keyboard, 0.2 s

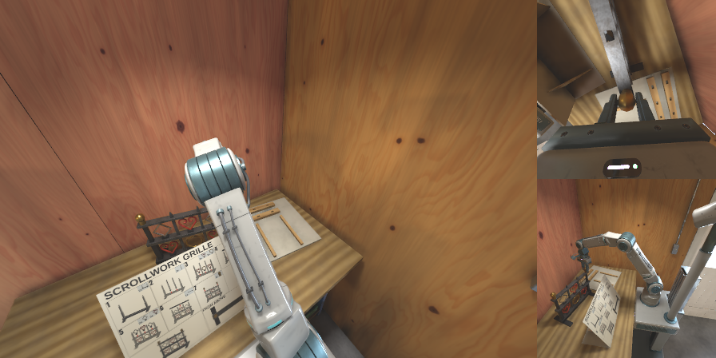R -206 501 616, -1 100 0, -18 0 98, 32. Base. Camera 790, 0 54 84, 100 0 0

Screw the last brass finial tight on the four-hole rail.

> e23 x5
